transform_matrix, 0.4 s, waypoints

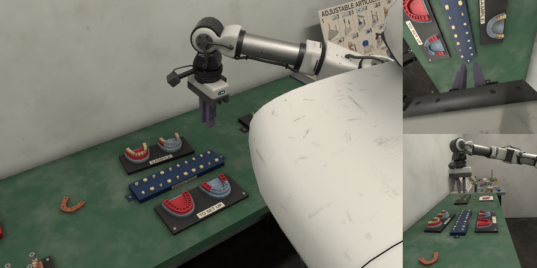R 732 42 135, 0 0 -100, 98 22 0, 16. Base. Camera -19 338 689, 75 -28 -60, -36 -93 -1
matrix: -0.217 0.976 0.005 0.732 0.976 0.217 0.001 0.042 0.000 0.005 -1.000 0.135; gripper: 0.016
base: 0.000 0.000 0.000

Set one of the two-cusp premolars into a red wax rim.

matrix: -0.217 0.976 0.005 0.733 0.976 0.217 0.001 0.039 0.000 0.005 -1.000 0.061
